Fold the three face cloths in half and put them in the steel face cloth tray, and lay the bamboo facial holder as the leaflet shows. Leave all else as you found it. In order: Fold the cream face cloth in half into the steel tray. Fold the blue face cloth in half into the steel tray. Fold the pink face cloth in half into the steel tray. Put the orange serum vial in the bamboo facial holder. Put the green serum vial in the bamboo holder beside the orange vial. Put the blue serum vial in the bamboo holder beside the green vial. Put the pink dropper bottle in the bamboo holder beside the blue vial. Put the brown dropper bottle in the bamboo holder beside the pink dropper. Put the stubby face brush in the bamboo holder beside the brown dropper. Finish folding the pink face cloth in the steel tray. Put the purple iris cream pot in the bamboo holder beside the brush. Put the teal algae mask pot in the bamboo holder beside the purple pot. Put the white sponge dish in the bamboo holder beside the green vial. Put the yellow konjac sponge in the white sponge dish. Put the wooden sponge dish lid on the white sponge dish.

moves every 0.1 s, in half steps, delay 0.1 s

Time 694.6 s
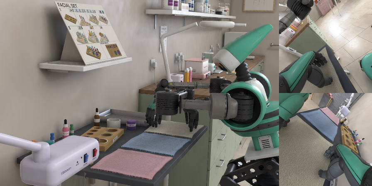C511 R523640758500600500461500408050t515515624i521579625m504580625r488580622l472582609e611594801 L569640740500600500460500408050t515485624i521421625m504421625r488420622l473418609e526586641

R500506500 L500506500
R500506500 L500508500
hold
hold
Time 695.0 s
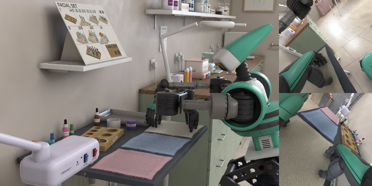C511 R523640758500600500461500408050t515514624i521579625m504579625r488580622l472582609e611595801 L569641740500600501460501408050t515486624i521421625m504421625r488420622l473418609e526587641

Ri500501501 Lm500499501
Rm500500501
Ri500501500 Lm500498501
Li501499501
Rt500505500i500494500m500495500r500495500l500495500 Lt500495500i500504500m500505500r500505500l500506500
Ri500495500 Li500505500
Ri500495500m500495500r500495500l500495500 L501506498m500505500r500505500l500506500
Rt500505500i500494500m500494500r500495500l500495500 L499506497t500495500i500505500m500505500r500505500l500506500
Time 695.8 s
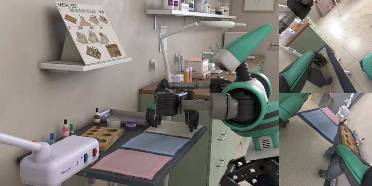C511 R523640758499600500461500408047t515515625i521577626m504577626r488576622l472578609e611595801 L570641740500600501460501408047t515484624i521422625m504423626r488424622l473423609e526587641

Rt500506500r500495500l500495500 Li500505500m500506500r500505500l500505500
R502506501501500498500i500493500m500494500r500495500l500495500 Lt501495500i500505500r500505500l500505500
R501508503t500506499i500492499m500494499r500495500l500495500 Lt501495500i500506500m500501499r500505500l500505500
Rt500507499i500491499m500494499r500495500l500495500 L499508497t500495500i500506500r500505500l500505500
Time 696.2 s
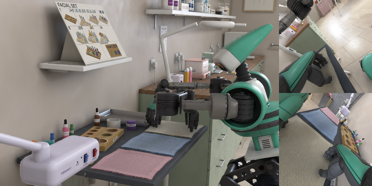C511 R523640758500600500461500408042t515517625i521575626m504572626r488570622l472571609e611595801 L570641740500600501460501408042t515481625i521425626m504425626r488431622l473430609e526587641

R501506503i500496499m500494499r500495500l500495500 Lt500494500i500507500r500505500l500505500
Rt500506500m500495500r500495500l500495500 Lt500494499i500503499r500505500l500505500
Rm500495500r500495500l500495500 Lt500493499r500505500l500505500
R501508503t500506500i500498500m500495500r500495500l500495500 Lt501493499r500505500l500505500
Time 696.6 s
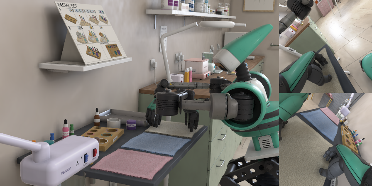C511 R523640758500600500461500408035t515521625i521573626m504567626r488563622l472565609e611595801 L570641740500600501460501408038t514478625i521425626m504424625r488437622l472436609e526587640

Rt500507500m500494500r500495500l500495500 L499506497i500501500r500505500l500505500
R499506502t500503499m500498499r500497500 Lm500500501r500505500l500505500
Rt501515497i500492499m500494498r500503500l500503500 Lt500495500i500501500r500505500l500505500
Rt503527492i500485496m500491496r500503500 L498508499r500505500l500505500
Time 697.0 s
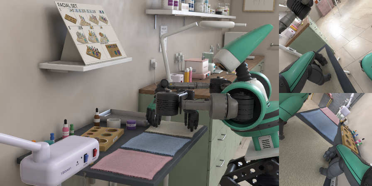C511 R523640758500600500461500408031t515523625i521572626m504566626r488558622l472559609e611595801 L570641740500600501460501408035t515474624i521424626m504424626r488444622l472443609e526587640

Rt504534488i499481495m500489496 Lt500495500r500506500l500505500
R501506503i499484495m500491497r500499500l500499500 Lt500494500r500506500l500505500
Ri500489497m500493498r500498500l500497500 Lr500505500l501504500
R499506502t501515493m501493498r500497500 L498506499t501497499m500501499r500501500l500501500
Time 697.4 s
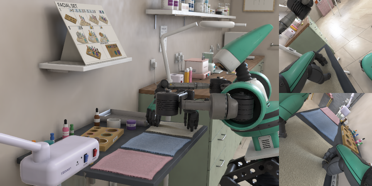C511 R523641758500600500461500408000t517545619i520561623m504558623r488561622l472563609e611595801 L570641740500600501460501408034t515472625i521424626m504424626r488450622l472448609e526587640

Ri500488496m501493498r500497500l500497500 Lt502485496i500508499m500505499r500480500l499483501
Rt501517492i499487496m501492498r500497500l500497500 Lt503473490i500515497m500509498l500479500
Lt504468486i499519495m500511497
Ri500486496r500498500l499498500 L499506497i499516496m500509498r500496499l501494499
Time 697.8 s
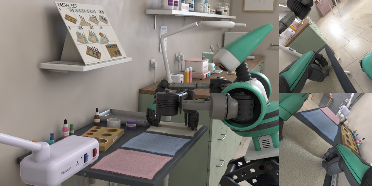C511 R523641758500600500461500408000t518545620i521561624m505557624r488557622l473559609e611595801 L570641740500600501460501408016t516459622i521429625m504427625r487436622l471436610e526587641

R501508503t501518491i500486495m500491497r500498500l499498500 L499506497t502487494m500506499l501500500
R501508503t501519491i500485495r500498500 Lr500501500
Rr500498500l499498500 L498508499t502487494i500513497m500504499r500502500l500502500
Rt501520491 Lt502487493i500514496l500502500
Ri499485494m500491496r500498500l500498500 Lt502486493m501505499r500502500
R501508503t501521490m500490496 Ll500501500
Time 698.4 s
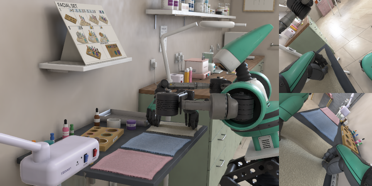C511 R523641758499600500461500408000t518545621i521560625m504555625r488554622l473555609e611595801 L569641740500600501460501408001t517449618i521433624m504433624r487434621l473432609e526587640

Ri499484494
Li499515496m500505498l500501500
Rr500499499 L500506500
R501506503t501521489i499483494m501490496l500499500
L500508500
Rr500499500 Lm500505499
R501508503t501522489m501490495
Ri499483493 L498506499r500501500
Rr500499500l500499500 Lt502485492
hold
Lm500505498
hold
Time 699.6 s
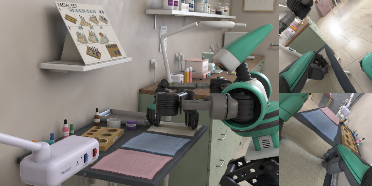C511 R523641758500600500461500408000t518544621i521560625m504554625r487551622l473552609e611595801 L570641740500600501460501408000t516449619i520433625m504434624r487436622l473434609e526587640

Ll500501500
hold
hold
L500508500
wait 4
R501502503 L497500501
R501496503 L497494501
R501490503 L497488501i500516495
R501484503 L499484502
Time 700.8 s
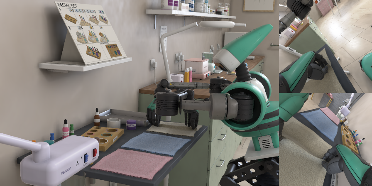C511 R523640758500600500461500408000t518544621i521560625m505554625r487551622l473552609e611595801 L569640740500600500460500408000t516449619i520432625m504435624r487436622l473435609e526587640

R502480501 L499480502
R504478500 L499478502
R502478501 L499476502497500501500
R501476503 L501476503
